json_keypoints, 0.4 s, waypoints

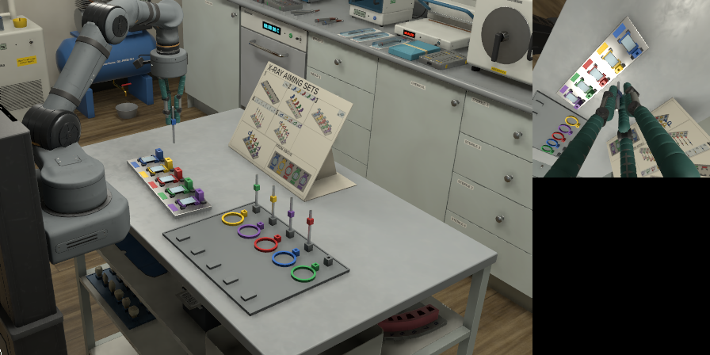R 486 324 175, 0 -1 -100, 10 99 -1, 16. Base. Camera -405 -1285 951, 54 70 -47, 80 -60 2
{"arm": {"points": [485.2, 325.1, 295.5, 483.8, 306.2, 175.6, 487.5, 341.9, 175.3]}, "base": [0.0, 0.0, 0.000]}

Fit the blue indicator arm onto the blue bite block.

{"arm": {"points": [477.8, 403.1, 263.9, 477.5, 387.9, 143.8, 481.0, 419.8, 144.0]}, "base": [-0.1, 0.0, 0.000]}
